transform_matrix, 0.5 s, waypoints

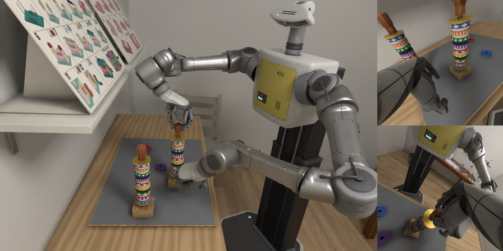R 549 4 1143, 0 0 -100, -89 45 0, 23, tips 15 29 134, 25 67 135, 6 68 135, -11 44 66. L 549 142 964, -24 -25 -94, -79 61 4, 38, tips 13 -13 128, 16 -89 130, 7 -47 80, -11 -44 71. Base. Camera 882 816 1569, -38 -82 -44, -92 40 5
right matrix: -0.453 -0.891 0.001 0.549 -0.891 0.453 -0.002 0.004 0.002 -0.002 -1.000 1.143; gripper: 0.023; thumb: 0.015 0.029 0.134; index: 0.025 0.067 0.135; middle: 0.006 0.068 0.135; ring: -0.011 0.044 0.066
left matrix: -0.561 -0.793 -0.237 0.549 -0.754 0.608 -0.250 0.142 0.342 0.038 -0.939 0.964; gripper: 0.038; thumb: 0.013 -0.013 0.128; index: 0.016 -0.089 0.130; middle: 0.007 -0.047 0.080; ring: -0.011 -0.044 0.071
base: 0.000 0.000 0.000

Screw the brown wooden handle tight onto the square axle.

right matrix: -0.996 -0.084 -0.001 0.549 -0.084 0.996 -0.005 0.003 0.001 -0.005 -1.000 1.142; gripper: 0.007; thumb: 0.015 0.040 0.131; index: 0.025 0.062 0.134; middle: 0.006 0.062 0.133; ring: -0.011 0.045 0.061
left matrix: -0.560 -0.794 -0.237 0.549 -0.754 0.607 -0.251 0.141 0.343 0.039 -0.939 0.964; gripper: 0.039; thumb: 0.013 -0.013 0.129
